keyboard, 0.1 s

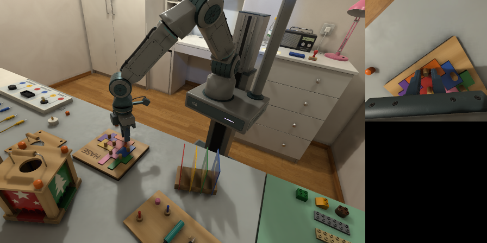R -174 518 598, 1 100 0, 55 0 -84, 21. Base. Camera 560, 6 58 82, 99 -10 0

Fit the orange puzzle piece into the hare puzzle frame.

> r16
